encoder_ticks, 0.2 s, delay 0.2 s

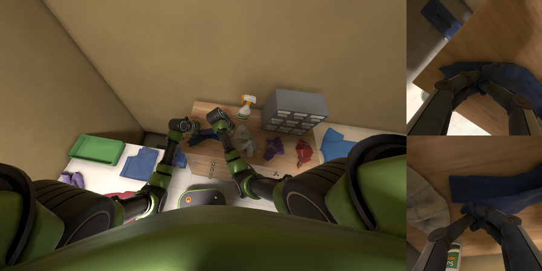R joints -16 8 95 -44 -113 -64, 517 -186 224, 21 -9 -97, 33 94 -2, 0, tips 0 -5 146, 12 7 147, -12 8 147. L joints -19 2 101 30 -68 130, 511 14 226, 12 -5 -99, 42 -90 10, 0, tips 0 14 143, 12 3 145, -12 3 144. Torso joints 728. Base. Camera 97 -5 1015, 45 -4 -89, -8 -100 0
1861,2133,3129,1552,759,1325,0,0,-5,146,12,7,147,-12,8,147,1827,2073,3200,2391,1273,3529,0,0,14,143,12,3,145,-12,3,144,728,0,0,2048

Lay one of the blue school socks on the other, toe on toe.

1866,2134,3095,1584,759,1327,0,0,19,132,12,-11,138,-12,-10,138,1826,2068,3171,2390,1269,3533,0,0,-20,120,12,31,125,-12,27,126,728,0,0,2048
